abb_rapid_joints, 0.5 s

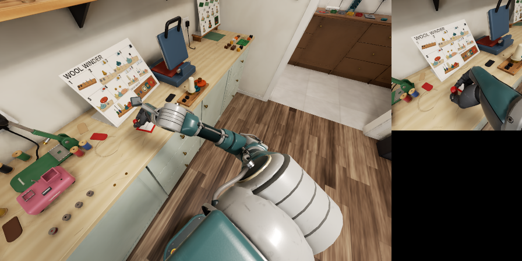R joints 18 39 -21 131 20 -74 93, 532 -114 153, 42 61 -67, 83 -56 1, 5, tips 16 34 125, 16 62 125, 6 45 63, -11 43 56, -22 41 51. Torso joints 680. Base. Camera 109 -53 573, 45 -40 -80, -66 -75 0
MoveAbsJ [18.0,39.0,-21.2,131.3,19.8,-74.3,93.3], vmax, fine, tool0;
g_MoveTo 4.9;
Set_thumb [16.2,33.6,124.5];
Set_index [15.7,61.8,125.3];
Set_middle [6.2,45.2,63.1];
Set_ring [-10.6,42.6,55.7];
Set_little [-21.9,41.4,50.8];
Set_torso [679.7];
Set_base [0.0,0.0,0.0];

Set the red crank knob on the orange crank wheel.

MoveAbsJ [18.0,39.0,-21.3,131.4,19.7,-74.4,93.4], vmax, fine, tool0;
g_MoveTo 0.0;
Set_thumb [18.2,49.4,119.5];
Set_index [17.4,48.5,121.3];
Set_middle [6.1,44.9,63.3];
Set_ring [-10.8,42.8,55.4];
Set_little [-21.3,40.9,51.2];
Set_base [23.8,-123.5,-3.8];
